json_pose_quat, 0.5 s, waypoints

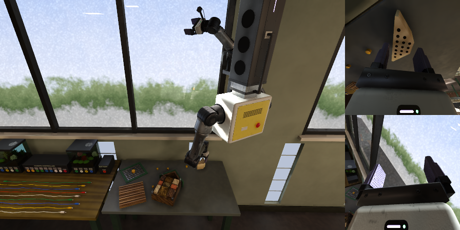R 400 175 1212, 90 44 -1, 36 -72 59, 94. L 300 42 92, 0 0 -100, -87 -49 0, 58. Base. Camera -727 832 1189, 81 -38 -44, -42 -91 0
{"right": {"position": [0.400, 0.175, 1.212], "rotation": [0.062, 0.608, 0.370, 0.700], "gripper": 0.094}, "left": {"position": [0.300, 0.042, 0.092], "rotation": [0.001, 0.863, -0.505, 0.000], "gripper": 0.058}, "base": [0.000, 0.000, 0.000]}

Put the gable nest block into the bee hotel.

{"left": {"position": [0.300, 0.042, 0.063]}}
